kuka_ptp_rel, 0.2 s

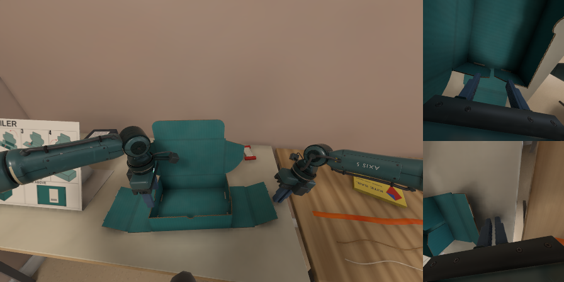R joints 74 66 -96 97 -80 60 -152, 439 -298 22, 2 35 -94, -6 -93 -35, 8. L joints 84 33 -94 95 84 -83 -31, 472 124 81, 0 -1 -100, -100 7 0, 57. Torso joints 322. Base. Camera 115 -13 527, 81 -12 -58, -14 -99 0

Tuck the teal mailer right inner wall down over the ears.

R: PTP_REL {A1 0.08, A2 0.05, A3 0.02, A4 0.19, A5 -0.05, A6 0.07, A7 0.17}
R: GRIP(9.1)
L: GRIP(57.2)
